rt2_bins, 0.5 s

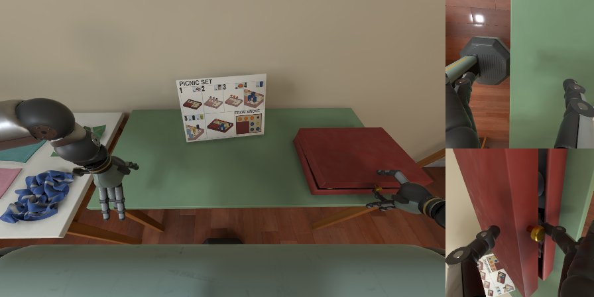R 365 -583 113, 74 -1 -67, -67 1 -74, 60, tips 0 -39 145, 23 102 130, 0 38 147, -23 95 136. L 337 322 153, -1 1 -100, 100 0 -1, 126, tips 0 76 144, 23 -103 129, 0 -74 146, -23 -103 129. Base. Head 0 54. Camera 125 -1 671, 58 0 -81, 0 -100 0

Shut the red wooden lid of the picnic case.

0 127 127 120 128 128 128 139 128 128 128 128 128 128 128 128 128 128 128 128 128 128 128 128 128 128 0 128 128 128 128 128 128 128 128 128 128 128 128 128 128 128 128 128
